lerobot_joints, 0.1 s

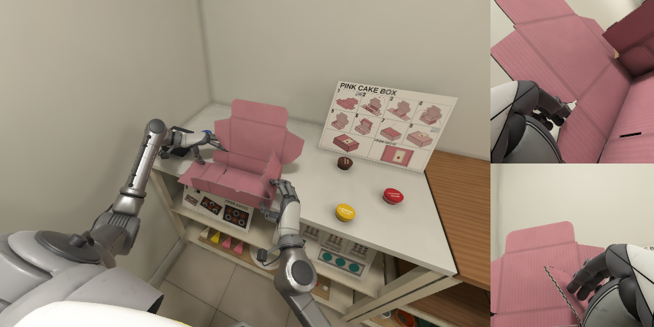R joints 6 10 -54 106 -75 -31 121, 495 124 947, 58 73 -36, 70 -22 68, 64, tips 12 12 134, 24 92 135, 7 92 135, -11 90 131. L joints 17 35 20 94 87 -81 -49, 623 404 907, 28 -42 -86, -55 67 -51, 104, tips 9 10 132, 25 -112 135, 7 -112 136, -11 -113 131. Torso joints 729. Base. Head 25 43. Camera 124 35 1433, 66 30 -68, 42 -91 0
{"right_j1.pos": 6.4, "right_j2.pos": 9.8, "right_j3.pos": -54.4, "right_j4.pos": 105.5, "right_j5.pos": -74.9, "right_j6.pos": -30.8, "right_j7.pos": 120.7, "right_grip.pos": 62, "right_thumb_x.pos": 12.2, "right_thumb_y.pos": 11.9, "right_thumb_z.pos": 134.1, "right_index_x.pos": 24.3, "right_index_y.pos": 92.1, "right_index_z.pos": 135.3, "right_middle_x.pos": 6.8, "right_middle_y.pos": 92.0, "right_middle_z.pos": 135.2, "right_ring_x.pos": -11.0, "right_ring_y.pos": 89.7, "right_ring_z.pos": 131.2, "left_j1.pos": 16.5, "left_j2.pos": 35.0, "left_j3.pos": 19.9, "left_j4.pos": 94.1, "left_j5.pos": 87.1, "left_j6.pos": -80.7, "left_j7.pos": -49.2, "left_grip.pos": 100, "left_thumb_x.pos": 8.9, "left_thumb_y.pos": 9.6, "left_thumb_z.pos": 132.5, "left_index_x.pos": 25.0, "left_index_y.pos": -112.2, "left_index_z.pos": 134.9, "left_middle_x.pos": 6.6, "left_middle_y.pos": -112.1, "left_middle_z.pos": 135.5, "left_ring_x.pos": -11.4, "left_ring_y.pos": -113.2, "left_ring_z.pos": 131.3, "t1.pos": 729.3, "forward.pos": 0.0, "left.pos": 0.0, "turn_left.pos": 0.0, "pan.pos": 24.5, "tilt.pos": 43.2}

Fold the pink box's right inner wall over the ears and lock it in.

{"right_j1.pos": 9.3, "right_j2.pos": 12.2, "right_j3.pos": -54.3, "right_j4.pos": 104.9, "right_j5.pos": -72.6, "right_j6.pos": -27.0, "right_j7.pos": 120.0, "right_grip.pos": 67, "right_thumb_x.pos": 11.7, "right_thumb_y.pos": 7.6, "right_thumb_z.pos": 134.1, "right_index_x.pos": 25.3, "right_index_y.pos": 93.9, "right_index_z.pos": 135.3, "right_middle_x.pos": 6.8, "right_middle_y.pos": 94.7, "right_middle_z.pos": 135.2, "right_ring_x.pos": -11.0, "right_ring_y.pos": 95.0, "right_ring_z.pos": 131.2, "left_j1.pos": 16.5, "left_j2.pos": 33.7, "left_j3.pos": 20.6, "left_j4.pos": 92.0, "left_j5.pos": 88.8, "left_j6.pos": -80.2, "left_j7.pos": -52.3, "left_grip.pos": 100, "left_thumb_x.pos": 9.5, "left_thumb_y.pos": 6.8, "left_thumb_z.pos": 133.4, "left_index_x.pos": 25.5, "left_index_y.pos": -114.7, "left_index_z.pos": 134.5, "left_middle_x.pos": 6.6, "left_middle_y.pos": -113.1, "left_middle_z.pos": 135.5, "left_ring_x.pos": -11.4, "left_ring_y.pos": -113.2, "left_ring_z.pos": 131.3, "t1.pos": 728.6, "forward.pos": 0.0, "left.pos": 0.0, "turn_left.pos": 0.0, "pan.pos": 24.4, "tilt.pos": 43.2}
